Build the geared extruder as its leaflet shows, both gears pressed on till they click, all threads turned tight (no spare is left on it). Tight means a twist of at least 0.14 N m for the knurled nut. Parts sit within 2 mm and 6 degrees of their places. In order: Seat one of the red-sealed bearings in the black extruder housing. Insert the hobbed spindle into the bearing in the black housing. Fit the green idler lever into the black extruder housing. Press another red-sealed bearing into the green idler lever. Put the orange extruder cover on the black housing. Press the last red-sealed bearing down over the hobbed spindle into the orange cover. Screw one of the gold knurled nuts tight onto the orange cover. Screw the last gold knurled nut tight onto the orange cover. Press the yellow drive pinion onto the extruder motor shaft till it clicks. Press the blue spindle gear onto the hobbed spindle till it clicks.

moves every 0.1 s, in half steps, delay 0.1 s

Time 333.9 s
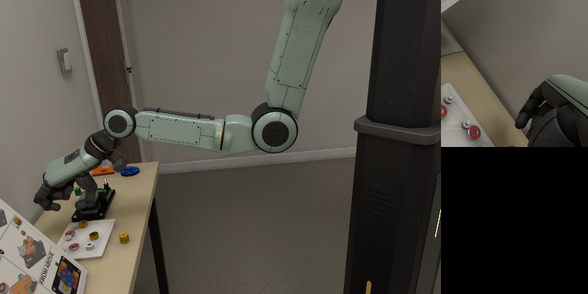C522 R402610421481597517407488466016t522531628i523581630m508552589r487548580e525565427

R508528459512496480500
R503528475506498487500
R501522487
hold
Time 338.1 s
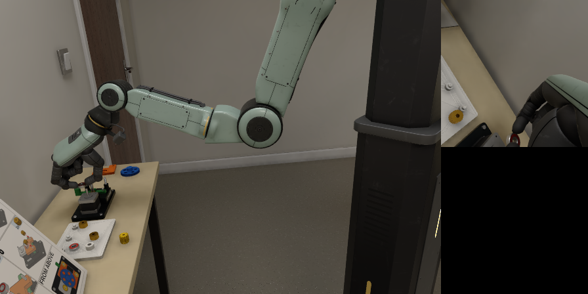C522 R405600444491597523406500466007t522537629i524571631m508554576r486552568e520563432

R503506574500502500500
R500542540500504500500
R501558515
R501550502
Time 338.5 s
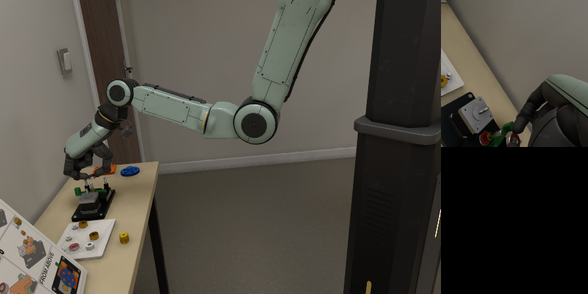C522 R405606457492597523405500468007t522537629i524571631m508554576r486552568e519562436

R501532497
hold
hold
hold
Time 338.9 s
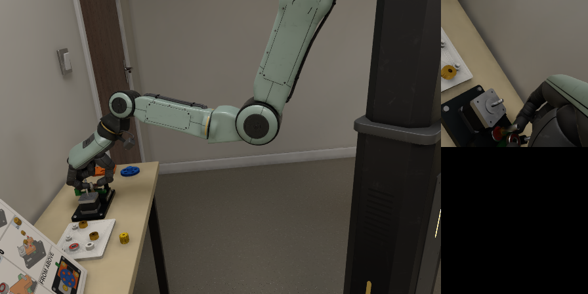C522 R405610457492597523405500468007t522537629i524571631m508554576r486552568e520563436

R500502500
R497504499
R497506499
R500508500
R501510502
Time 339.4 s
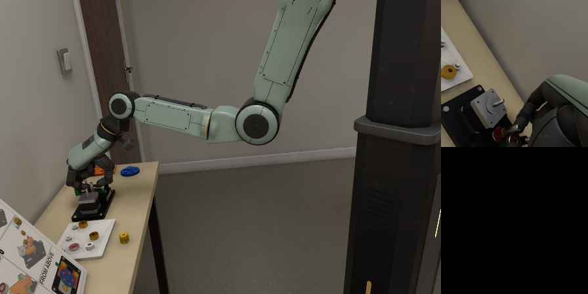C522 R405611457492597524405500468007t522537629i524571631m508554576r486552568e520563436

R500510500
R500510500
R500510500
hold
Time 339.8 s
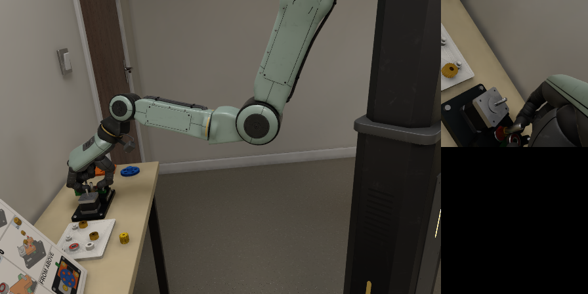C522 R405612457491597524405499468007t522537629i524571631m508554576r486552568e520563436

R500500500
hold
hold
hold
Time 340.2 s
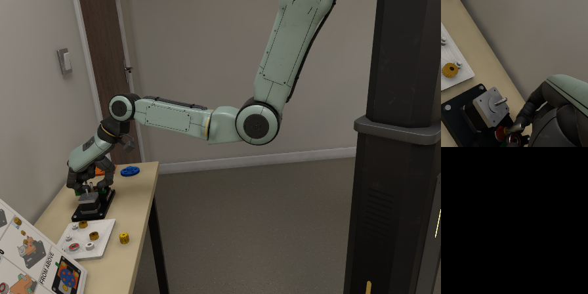C522 R405612457492597524405500468007t522537629i524571631m508554576r486552568e520563436

hold
hold
Rt502515492i502486493
Rt503520490i503482490
R502502499t503521489
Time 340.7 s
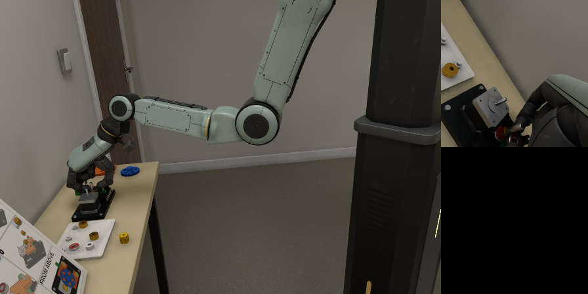C522 R405612457492597524405500468007t522537629i524571631m508554576r486552568e520563436

R502502499t503522489i502481489
R502502499499500498500
R500502500i498481488
Rt506521489
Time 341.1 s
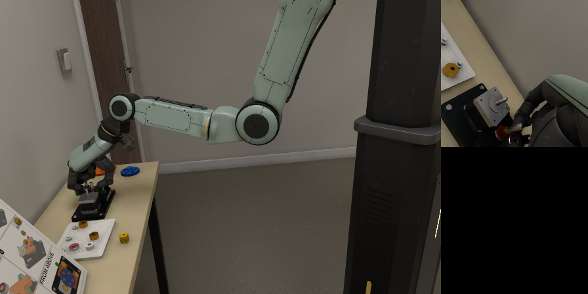C522 R405612457492597523405500468006t521538629i525571632m508554576r486552568e520563436

R500506500
R500510500
R500514500
R500518500
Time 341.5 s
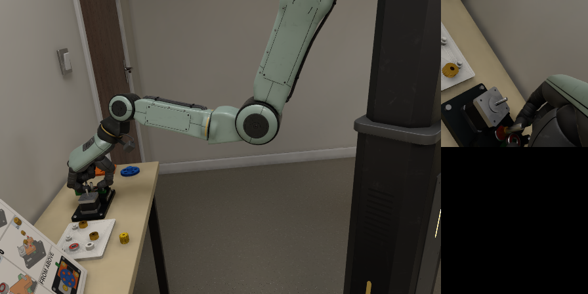C522 R405612457492597523405500468007t522537630i524571632m508554576r486552568e519563436

hold
R498502501
hold
hold
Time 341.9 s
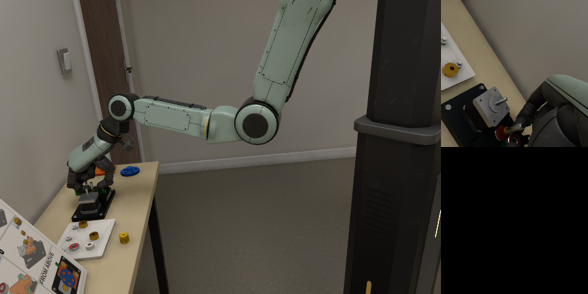C522 R405612457493597523405501468007t523537630i524571631m508554576r486552568e519563436

hold
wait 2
R502502499t502518491i503485491
Rt501507497i501494497
Rt500499500i500500501
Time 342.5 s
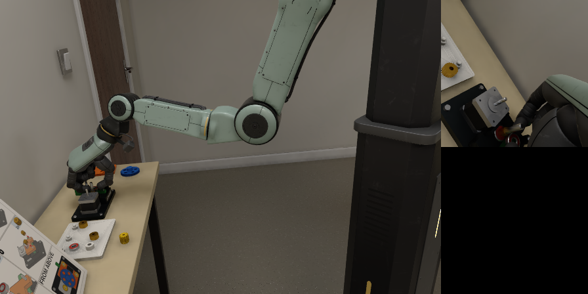C522 R405612457493597523405500468007t523537630i524571632m508554576r486552568e519563436

Ri500501500
Rt500499500
Rt500498500i500502499
R500500500t500496501i499503500
